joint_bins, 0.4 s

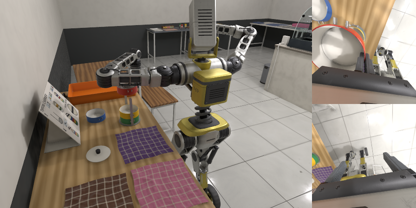R joints 138 51 -108 114 -56 97 -120, 347 -206 372, 0 0 -100, 0 -100 0, 110. L joints 107 83 -91 134 103 -100 52, 292 304 248, 0 0 -100, 1 -100 0, 4. Torso joints 435. Base. Camera -862 620 760, 82 -32 -48, -37 -93 0

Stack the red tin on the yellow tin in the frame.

128 128 128 128 128 128 128 255 122 129 125 131 120 135 130 0 128 128 128 128
